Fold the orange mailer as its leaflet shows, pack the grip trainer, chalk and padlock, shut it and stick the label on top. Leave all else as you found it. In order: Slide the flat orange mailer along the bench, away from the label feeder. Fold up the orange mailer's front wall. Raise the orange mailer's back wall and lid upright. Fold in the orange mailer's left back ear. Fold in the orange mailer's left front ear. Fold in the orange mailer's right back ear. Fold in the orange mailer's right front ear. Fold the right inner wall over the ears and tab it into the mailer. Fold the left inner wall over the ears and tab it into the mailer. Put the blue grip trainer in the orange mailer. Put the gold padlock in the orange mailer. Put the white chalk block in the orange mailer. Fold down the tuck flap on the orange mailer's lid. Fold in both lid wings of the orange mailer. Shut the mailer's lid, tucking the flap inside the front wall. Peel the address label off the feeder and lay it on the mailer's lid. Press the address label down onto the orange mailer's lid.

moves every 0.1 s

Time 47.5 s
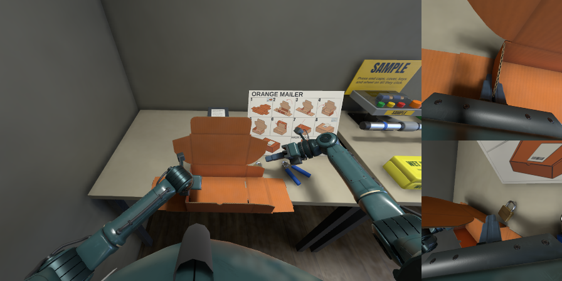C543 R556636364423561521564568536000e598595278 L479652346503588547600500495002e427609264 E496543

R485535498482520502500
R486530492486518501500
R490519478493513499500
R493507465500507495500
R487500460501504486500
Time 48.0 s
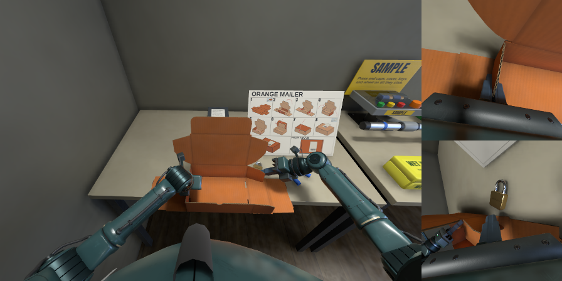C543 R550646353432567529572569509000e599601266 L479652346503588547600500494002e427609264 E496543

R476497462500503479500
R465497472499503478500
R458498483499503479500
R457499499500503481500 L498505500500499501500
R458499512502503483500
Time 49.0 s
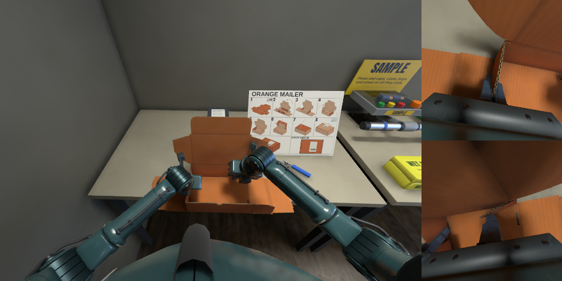C543 R523644349475590535597526502000e585605274 L479652346503588547600500495002e427609264 E496543

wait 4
R501500500
hold
hold
hold
R505501490500500503500
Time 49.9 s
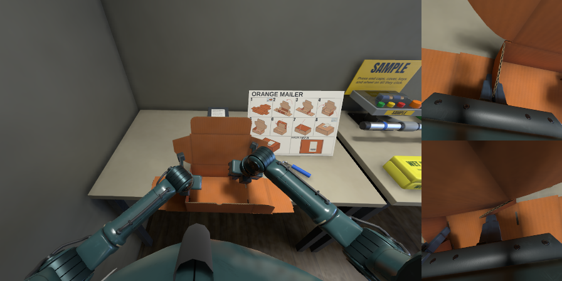C543 R523644349475590535597526502000e585605274 L479652346503588547600500495002e427609264 E496543

R511501479500499505500
R520500470500499505500
R526499467500499505500
R535500470
R543499477498500502500
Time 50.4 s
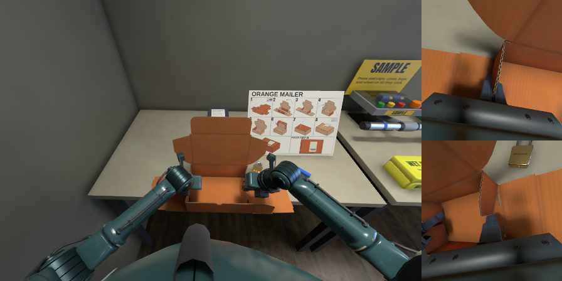C543 R535644335467588535594534504000e601603259 L479652346503588547600500495002e427609264 E496543

R547498483
R547498483
R543499475
R537500466500500500500
R524502459501500500500
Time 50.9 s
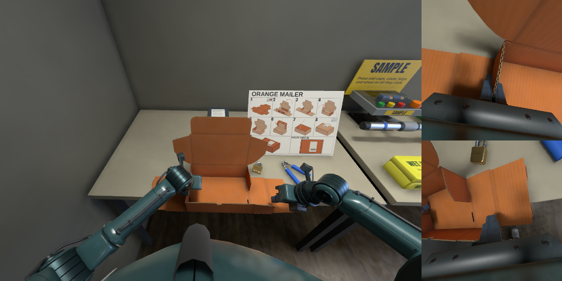C543 R558643322466588533594535503000e620588243 L479652346503588547600500494002e427609264 E496543

R511504456
R495506459501500500500
R481508467
R472509485499500499500
R470508505498500498500
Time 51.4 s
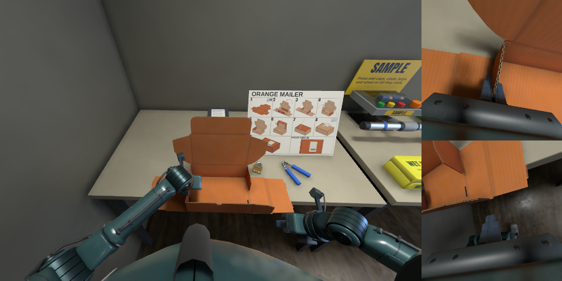C543 R554646304467588534594534503000e622584231 L479652346503588547600500495002e427609265 E496543

R480506526497501495500
R492504539495501492500
R493504545492500491500
R485504544490499492500
R472503535488499493500
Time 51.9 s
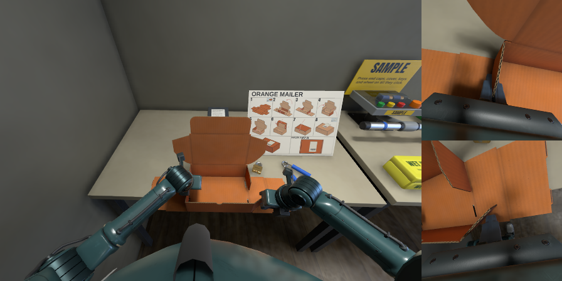C543 R546649323478594525597522500000e606600252 L479652346502588547600500495002e427609264 E496543

R462503525486499494500
R455504509486499494500
R455504496486499494500
R463503487489499495500
R474502485492500497500
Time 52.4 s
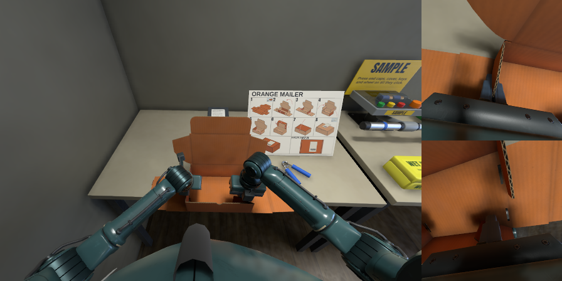C543 R525650326489599501599511498000e583607272 L479652346503588547600500494002e427609264 E496543

R488502489496500498500
hold
R499500500
hold
R500499501
R504491506504501502500
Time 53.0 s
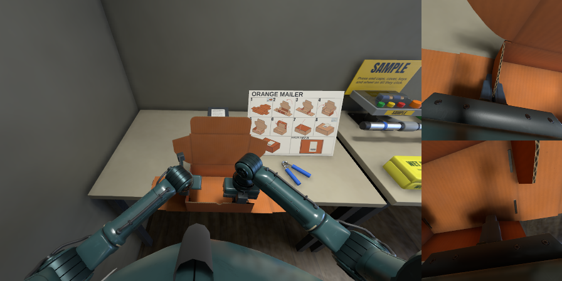C543 R522650323490600498600510498000e580607273 L479652346503588547600500494002e427609264 E496543

R508480510509501504500
R510467509510501506500
R510458506509500507500
R516460503508500509500
R524469501507500512500
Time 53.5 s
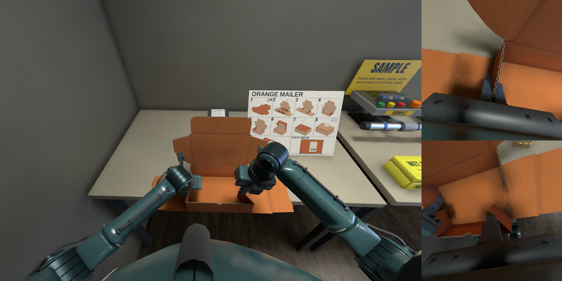C543 R529632326477596515597523499000e590605270 L479652346503588547600500494002e427609264 E496543

R534483498506500514500
R542492496505500516500
R546497495505499517500
R545499495506499517500
R545504495506500516500
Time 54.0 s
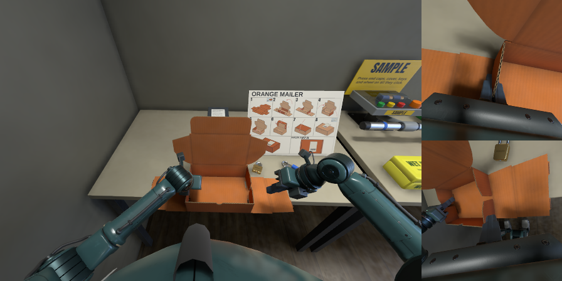C543 R551628324450583523586550504000e610597249 L479652346503588547600500494002e427609264 E496543

R544510495506500515500
R542517495506500514500e504495462
R541522494506501513500e495501468
R539524494506501512500e491505476
R538523494506500511500e491507485
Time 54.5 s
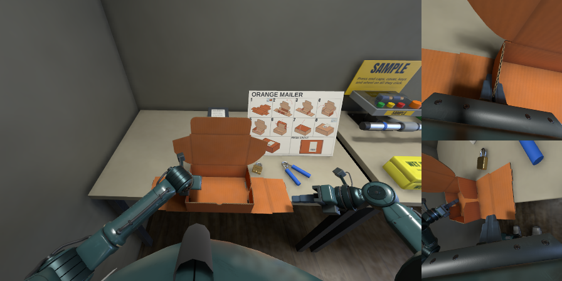C543 R573638321432566532572569509000e613595230 L479652346503588548600500494002e427609264 E496543

R533520495506500510500
R526516496504500508500
R515510498502500504500
hold
hold
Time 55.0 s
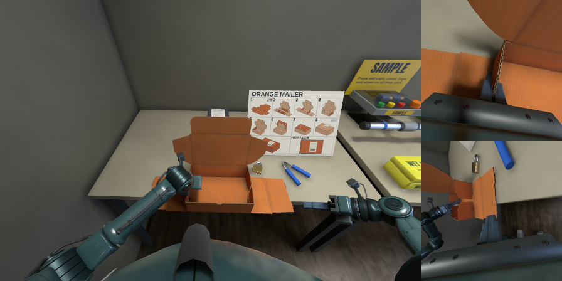C543 R582644320426557535565575513000e610598228 L479652346503588548600500495002e427609264 E496543

R499500500
hold
hold
R500514500501499501500
R500528500502499503500
R498537501502500504500
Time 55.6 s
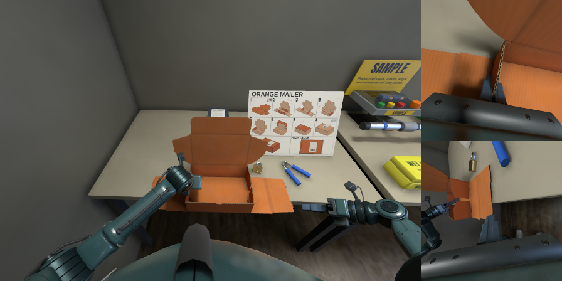C543 R582649320425556535563576515000e608600230 L479652346503588548600500495002e427609264 E496543

R494537501502500503500
R481529501502500502500
R471515502
R474497503
R483484502
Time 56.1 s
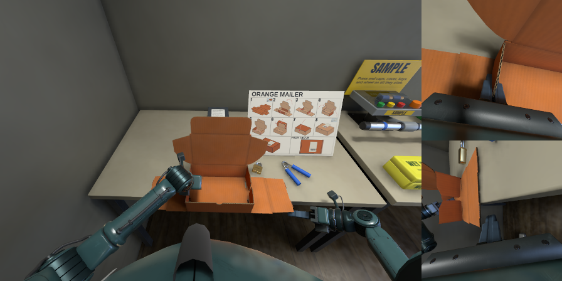C543 R573660321423552537560578517000e600606231 L479652346503588547600500495002e427609264 E496543

R491472502499500499500
R492465502497499499510
R490463504496498498507
R488465507496498497510
R486466511496499495500
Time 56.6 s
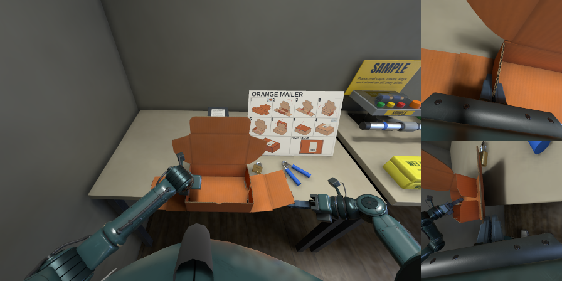C543 R568643322424556533563576514008e606601230 L479652346502588547600500495002e427609265 E496543

R484469514496499494516
R481473519496500494500
R480478523497500494524
R480481527499501493500
R479485528501502492536
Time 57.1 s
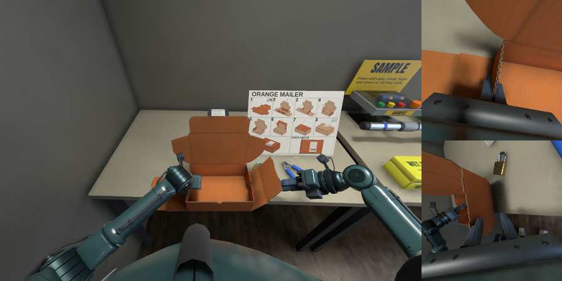C543 R558630332432567530572569510042e610598242 L479652346502588547600500496002e427609264 E496543

R477488528504503492500
R476491527506504492535
R475495522506504491500
R474500516505504491526
R475505511503504489500
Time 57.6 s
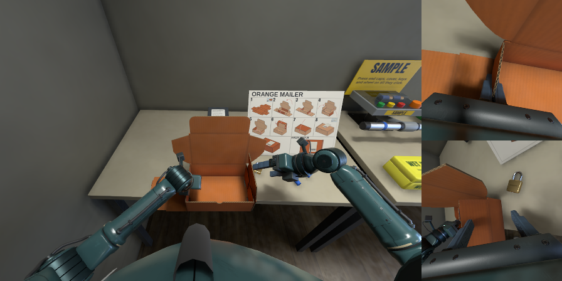C543 R546626344445574539582556511087e605601255 L479652346502588547600500495002e427609264 E496543

R476510509502504485509
R479515506502505480500
R484521505502506477496
R493525503503507475500
R501525502503506477500
